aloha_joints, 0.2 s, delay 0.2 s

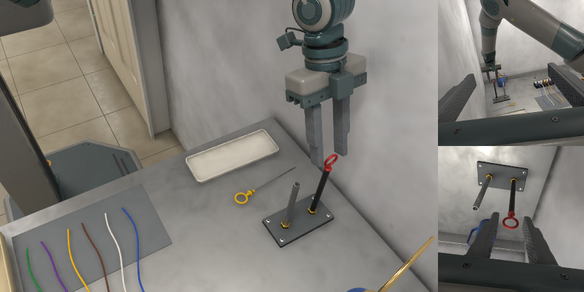R joints 133 17 129 102 32 21 -162, 450 -726 198, 0 -38 -93, 100 0 0, 42. L joints 61 6 -21 121 -83 74 -1, 428 -107 521, -22 -97 -9, -97 22 4, 128. Torso joints 718. Camera 60 -1010 727, 32 56 -76, 87 -48 1
[1.064, 0.102, -0.372, 2.111, -1.440, 1.287, -0.011, 1.00, 2.313, 0.292, 2.256, 1.772, 0.555, 0.369, -2.822, 0.33, 0.718]

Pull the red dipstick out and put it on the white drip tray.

[1.064, 0.103, -0.372, 2.112, -1.439, 1.287, -0.012, 1.00, 2.313, 0.324, 2.280, 1.760, 0.495, 0.346, -2.779, 0.33, 0.718]
